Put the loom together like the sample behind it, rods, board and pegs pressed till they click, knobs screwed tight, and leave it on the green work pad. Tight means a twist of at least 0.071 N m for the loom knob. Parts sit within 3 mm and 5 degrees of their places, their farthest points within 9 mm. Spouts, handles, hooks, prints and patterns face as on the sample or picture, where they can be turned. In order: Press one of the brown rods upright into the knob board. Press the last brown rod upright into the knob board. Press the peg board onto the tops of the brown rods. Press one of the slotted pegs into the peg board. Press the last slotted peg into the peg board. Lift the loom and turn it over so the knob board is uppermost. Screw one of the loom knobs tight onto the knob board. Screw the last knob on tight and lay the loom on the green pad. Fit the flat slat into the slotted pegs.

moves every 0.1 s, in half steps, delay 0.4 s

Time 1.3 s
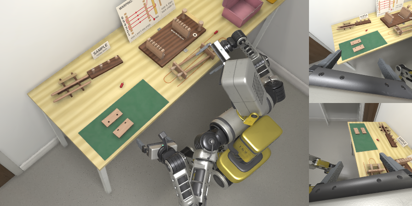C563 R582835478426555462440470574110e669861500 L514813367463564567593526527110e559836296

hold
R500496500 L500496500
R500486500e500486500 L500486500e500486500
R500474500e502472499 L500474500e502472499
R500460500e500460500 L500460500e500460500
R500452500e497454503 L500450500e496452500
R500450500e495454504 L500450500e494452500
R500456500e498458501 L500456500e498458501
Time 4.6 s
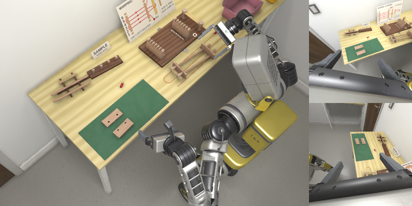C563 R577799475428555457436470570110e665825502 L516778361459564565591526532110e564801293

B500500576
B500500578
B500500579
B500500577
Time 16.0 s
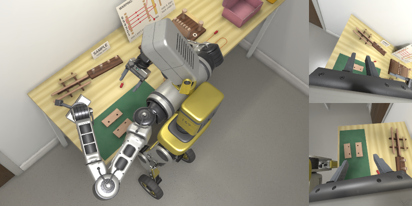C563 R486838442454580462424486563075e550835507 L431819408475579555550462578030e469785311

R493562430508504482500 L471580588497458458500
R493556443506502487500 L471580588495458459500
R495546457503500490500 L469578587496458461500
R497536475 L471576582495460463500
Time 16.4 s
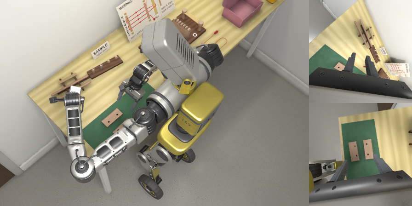C563 R483855423467589469424494564075e538840492 L424836427487585551512450586030e449790329

R499528492 L474570574494464466500
R500518500 L477558564493472475500
L481548552496480484500
R500502500 L487536533497490493500
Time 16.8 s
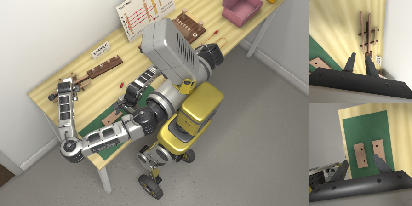C563 R482867411477594474424500565075e533841480 L418853445499589547471455585030e437798350

L492528514499496498500
L498516505e499500509
L498508501
hold
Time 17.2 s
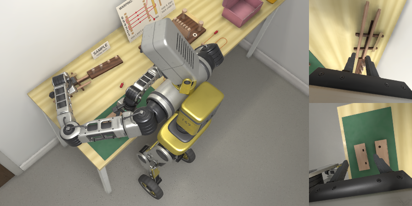C563 R482871410478594474424500565075e534842480 L414866459507590543447467578030e434806368

hold
hold
hold
hold
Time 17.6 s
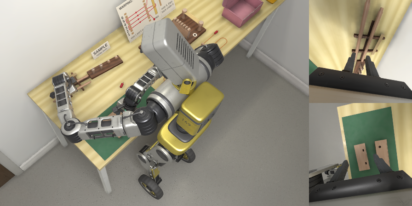C563 R482871409478594474424500565075e534842480 L413870461507590543445468577030e434807371

R500516500500502500494 L501516502
R500534500 L501534504
R501550502 L504550505
R498556501 L502556506
R500554500 L504554509
R500548500 L504546516
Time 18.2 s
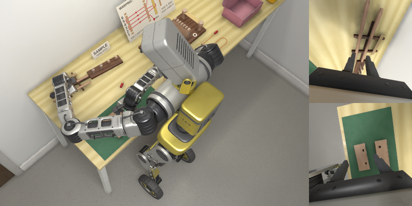C563 R482872409477594474425500566069e534842480 L413871461507590543445467577030e434807372

R500538500 L503536514
R500526500 L502524512
R500514500 L502512506
hold
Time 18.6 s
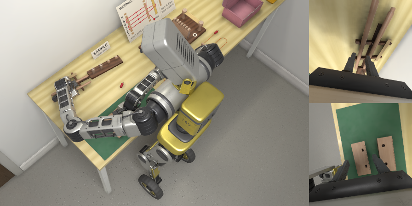C563 R481883410477594474425500566069e537845480 L413882462507590543445468577030e436812375

hold
R500498500502500499466 L499500498499500498470
Re502504495
R500500500500500500500
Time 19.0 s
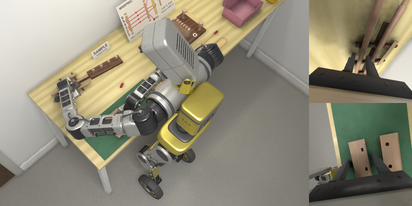C563 R481889410477594474425500566069e539846480 L414888465507590543445468577030e437815379

hold
hold
hold
hold
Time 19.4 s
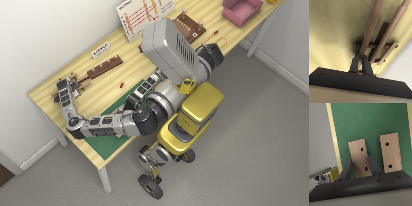C563 R481889410478594475425500566046e539846479 L414888465508590543445468577012e437815379

hold
R500484500 L498482501
R500464500500496500500 L500462500503504501500
R503446503500480500500 L506444498508524505500
R512442510500462500500 L517440494514546510500
R532450535500446500500 L527442488521560516500
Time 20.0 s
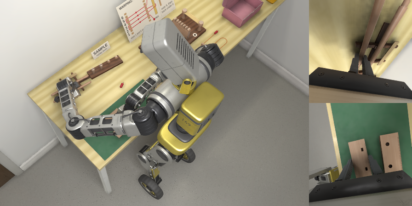C563 R482889410478594475425500566046e539847479 L414888465508590543445468577012e437815379

R550462558500434500500 L540448481526568518500
R558472568499430498500 L547452476529570521500
R558478568499434498500e527474567 L548452473534570521500
R550484560499442498500e527480554 L550454473536568523500
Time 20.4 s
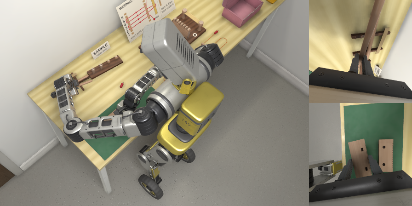C563 R483878411483594471413500550046e536843482 L416876464513587547465459585012e436812374

R542488550500454500500 L550456473537566525500
R529490538500472500500 L550460473540564528500
R520494525500486500500 L551462470543564529500
R511498513 L554466467545560530500
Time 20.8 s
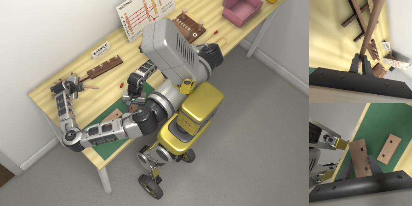C563 R495872426499594466400500504046e540836498 L426866459526578556516439578012e436810363

R505498507 L556470466548558531500
L558476465551554532500
L558482465553552533500
L559488463553550533500
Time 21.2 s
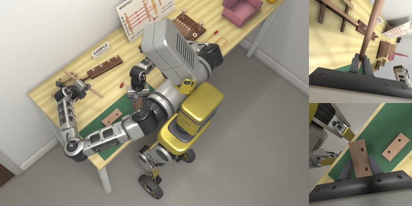C563 R501870433505594466401499485046e544833505 L437857452539567563559429539012e439810352

L559494463556548535500
L559498463558544536500
L557502464560540535500
L550510468557534532500e517500477
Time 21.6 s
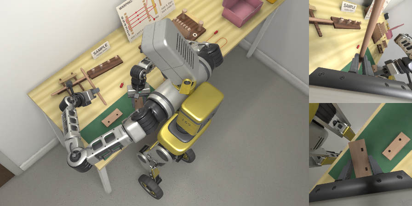C563 R501870433505594466401500485046e545833506 L449852445550553568580442486012e444810341

L541520474549528528500
L524526485533518520500
L509526495
L502518499503504503500
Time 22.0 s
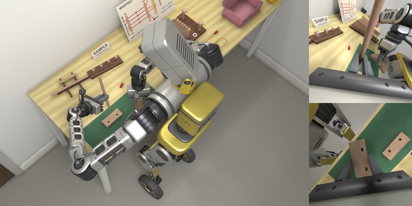C563 R501870433505594466401500485046e545833506 L461852437560538571580478444012e449810333

L500510500
hold
hold
hold
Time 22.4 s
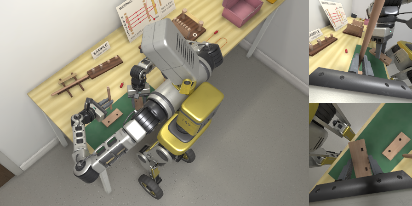C563 R501870433505594466401500485046e544833506 L466857434564531571574499433012e451812332

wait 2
L513502495
L525504488
L536508482
L538510481
L530512484
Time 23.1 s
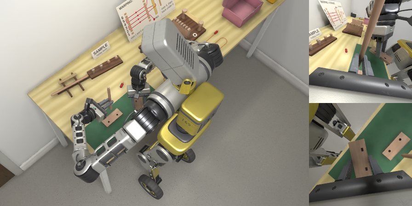C563 R501870433505594466401500485046e544833506 L466858434564531570574500433012e451813332

L521512488
L509512495
L499510498
L496508501
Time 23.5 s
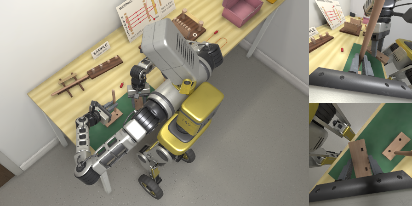C563 R501870433505594466401500485046e544833506 L473859431564531570574500433012e452811330

L498506501
hold
hold
hold
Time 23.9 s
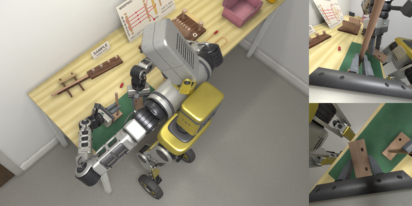C563 R501870433505594466401500485046e544833506 L475862430564531570574500433012e453811329

L498504501
L496508500
L494512500
L494514500
L496512501
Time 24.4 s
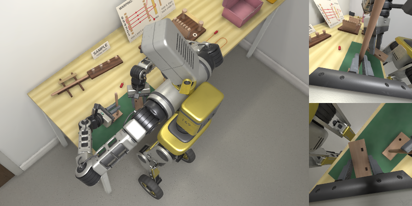C563 R501870433505594466401500485046e544833506 L475863430564531570574500433012e453811329

L500510500
hold
L500502500500498500500
hold
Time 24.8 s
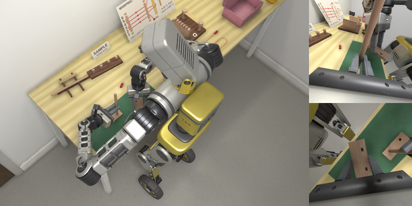C563 R501870433505594466401500485046e544833506 L474865430564531570574500433012e453813330

hold
L500508500
L500512500499500503500
L500516500497500503500
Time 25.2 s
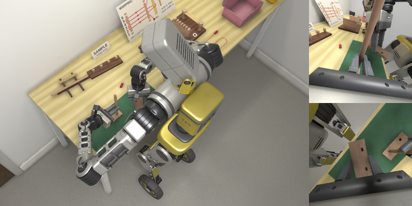C563 R501870433505594466401500485046e544833506 L474866430564531571574500433012e453814330

L499522498
L499526498495500504500
L499530498493500505500
L499532498
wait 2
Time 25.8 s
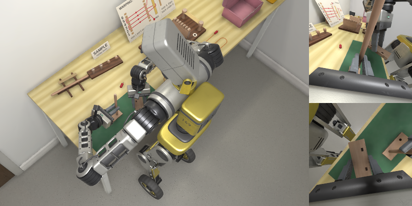C563 R501870433505594466401499485046e544833506 L474866430564531571574500433012e453814330

R498500501 L499536498
L499538498491498505500
hold
hold
L500528500493498505500
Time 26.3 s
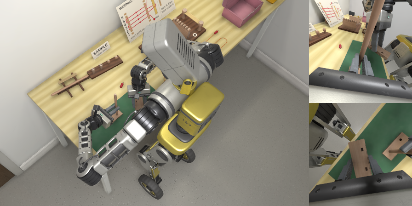C563 R502870433505594466401499485046e545833506 L474866430564531570574501432012e453814330

L500518500495498504500
L500510500496498501500
L500502500498498501519
L500500500
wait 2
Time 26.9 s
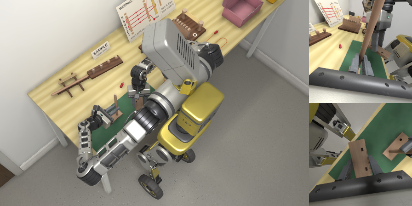C563 R502871433505594466401500485046e545833506 L473866430564530570574500432012e453815330

L497500499
L486500486
L471500475497498497500
L456498480479486491500
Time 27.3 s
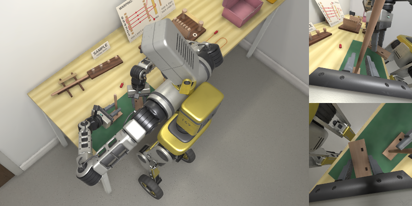C563 R501870433505594466401500485046e544833506 L474866430564531571574500433031e453814330

L445492497461474483500
L441488518448464477500
L443486536444456472500
L446484544444452472500
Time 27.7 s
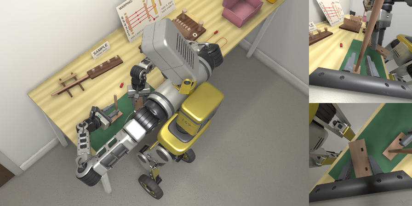C563 R501870433505594466401500485046e544833506 L470866427564531571575499433031e453812329

L449484545449450472500
L449484545451446472500
L447488546453442473500
L445492546456438474500
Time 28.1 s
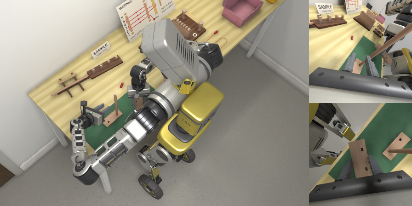C563 R501870433505594466401500485046e544833506 L459864430552546572585467459031e451807329

L443496547460436474500
L443500547463432475500
L443506547466430477500
L442510545470426477500
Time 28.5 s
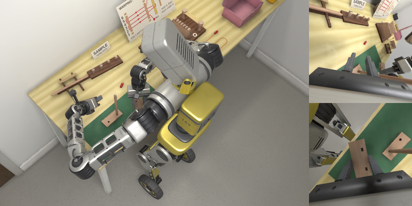C563 R501870433505594466401500485046e544833506 L447860440536563568582444509031e447807335

L442514545473424480500e478508566
L444518545477424483500
L444522545481424484500
L445526542486422486500
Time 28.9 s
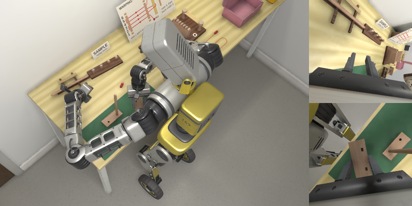C563 R501870433505594466401500485046e544833506 L435860450517577562554441559031e441809346

L445526542489420489500
L447524541493424492500
L451524540495432493500
L464526529499454496500
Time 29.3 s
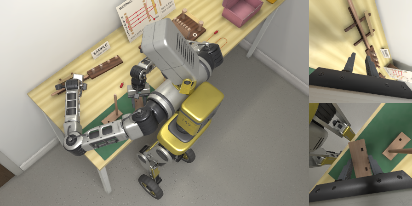C563 R501870433505594466401500485046e545833506 L423864460497586551505449586031e437812361

L482526515500478500500
L493518505500492500500
L498510501
hold
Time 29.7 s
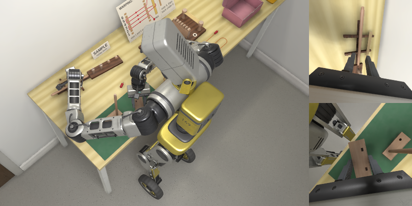C563 R501870433505594466401500485046e545833506 L412869468478590538456456578031e437816377

hold
hold
hold
hold
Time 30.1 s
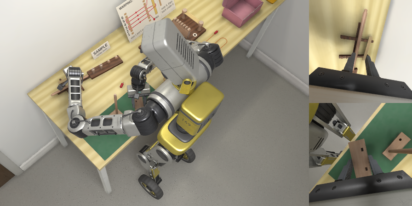C563 R501870433505594466401500485046e545833506 L409873471475590535447456573031e438818381

L498514501
L499528503
L499542503
L498546505
L495544508
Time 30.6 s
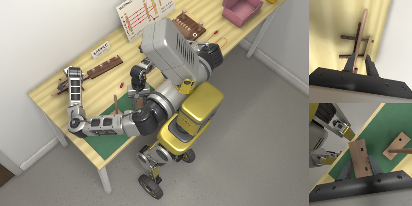C563 R501870433505594466401500485046e545833506 L409874471475590536448456573031e438818381

L493536511
L493528509
L495520508
L497510503
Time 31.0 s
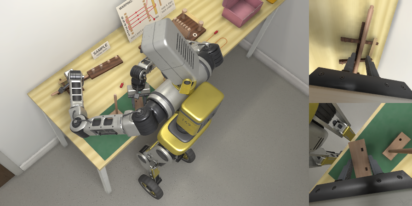C563 R501870433505594466401500485046e545833506 L408883471475590536447456573031e440821382

hold
L500500500
L498500501500500500470
hold
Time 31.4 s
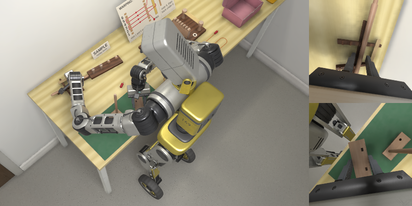C563 R501870433505594466401500485046e545833506 L407888473475590536448456573031e441824386

hold
hold
hold
hold
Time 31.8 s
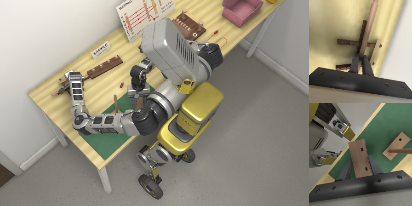C563 R501870433505594466401500485046e545833506 L407888473475590536448456573012e442824386

L500480500
L502458499501504502500e487478488
L510442492506522504500
L520438484510544505500
R500500500 L531440473514560510500
L541446467518566514500
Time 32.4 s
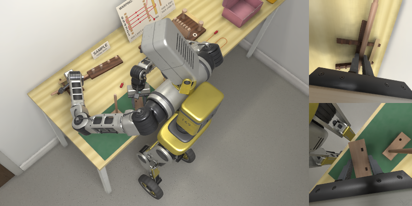C563 R501870433505594466401500485046e545833506 L407885474475590536448456573012e441823386

L547454461522568519500
L548454458525568521500
L548454456528566524500
L548456456531562527500
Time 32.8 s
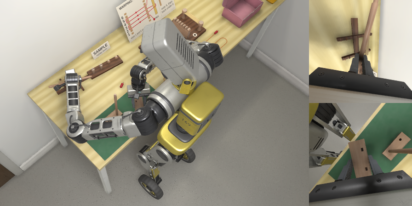C563 R501870433505594466401500485046e545833506 L412872469484585550478447582012e438818375

L548462456532558528500
L548466456533554530500
L548470456535550532500e532498437
L548474456536546533500e539512440
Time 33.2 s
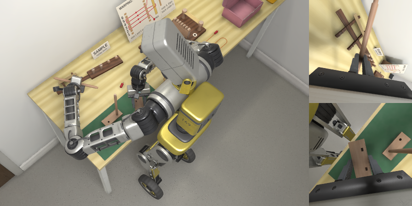C563 R501870433505594466401500485046e545833506 L423863460500572569526433569012e439813355

L547480455536544533500e542516446
L545484455538540533500e540514453
L545488455538536533500e539512457
L547492455541534536500e541514461
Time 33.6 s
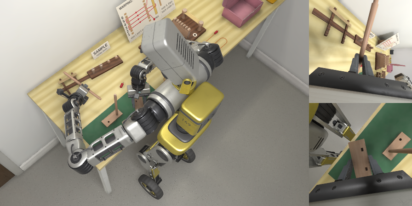C563 R501870433505594466401500485046e545833506 L433856451515555582562430535012e445810340

L550494451546534538500
L552498446552532540500
L554500443554528542500
L550506445553522540500
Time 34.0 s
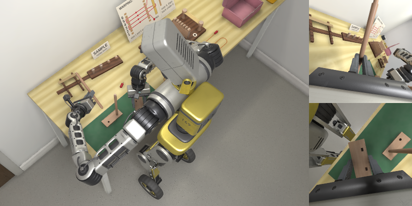C563 R501870433505594466401500485046e545833506 L442852441528536589583444497012e453813329

L544514451548518535500
L529524470533512524500
L513528489515506511500
L504522500
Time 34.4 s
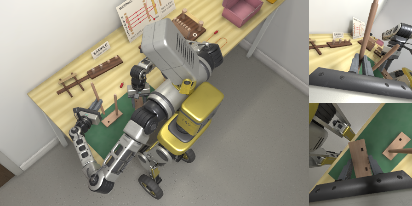C563 R501870433505594466401500485046e545833506 L453851430540512591590478463012e465819322

L503514501
L500506500500500500500
hold
hold
